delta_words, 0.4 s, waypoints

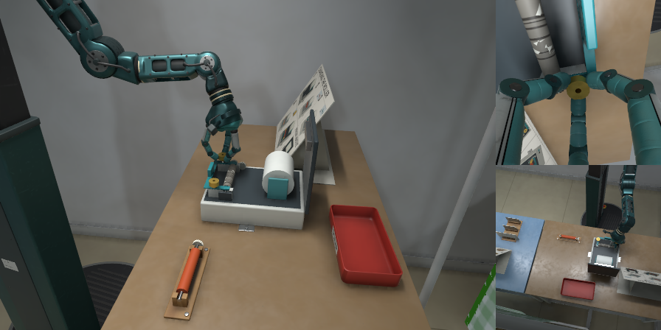R -60 462 858, -6 100 4, -69 -7 72, 20, tips 0 -19 152, 16 9 152, -15 9 152. Base. Camera 1353, 1 50 87, 100 -2 0

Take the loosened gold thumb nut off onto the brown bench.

R up 12 ccw 16 tipright 1 close 15t500507497i490493494m511494494 B500500500
